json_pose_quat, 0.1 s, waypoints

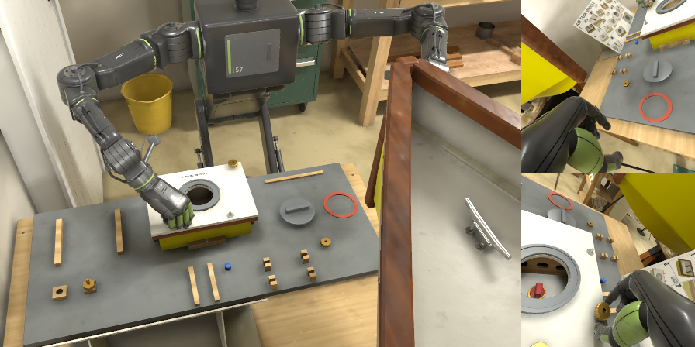R 542 -299 133, 0 -1 -100, 57 82 0, 18, tips 16 24 124, 15 70 125, 7 43 74, -10 41 65, -21 39 59. L 497 295 191, 1 0 -100, -68 73 -1, 22, tips 15 -21 124, 15 -73 125, 7 -43 74, -10 -40 66, -21 -39 60. Base. Camera 1373 -308 1095, -69 18 -70, 25 97 1
{"right": {"position": [0.542, -0.299, 0.133], "rotation": [0.002, 0.301, 0.954, -0.002], "gripper": 0.018, "thumb": [0.016, 0.024, 0.124], "index": [0.015, 0.070, 0.125], "middle": [0.007, 0.043, 0.074], "ring": [-0.010, 0.041, 0.065], "little": [-0.021, 0.039, 0.059]}, "left": {"position": [0.497, 0.295, 0.191], "rotation": [0.003, -0.368, 0.930, -0.002], "gripper": 0.022, "thumb": [0.015, -0.021, 0.124], "index": [0.015, -0.073, 0.125], "middle": [0.007, -0.043, 0.074], "ring": [-0.010, -0.040, 0.066], "little": [-0.021, -0.039, 0.060]}, "base": [0.000, 0.000, 0.000]}

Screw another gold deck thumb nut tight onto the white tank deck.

{"right": {"position": [0.542, -0.297, 0.133], "rotation": [0.004, -0.069, 0.998, -0.002], "gripper": 0.007, "thumb": [0.015, 0.032, 0.124], "index": [0.015, 0.063, 0.125], "middle": [0.007, 0.044, 0.073], "little": [-0.022, 0.039, 0.058]}, "left": {"rotation": [0.006, -0.365, 0.931, -0.003], "gripper": 0.023, "thumb": [0.015, -0.020, 0.124], "ring": [-0.010, -0.041, 0.065]}, "base": [-0.001, 0.000, 0.000]}
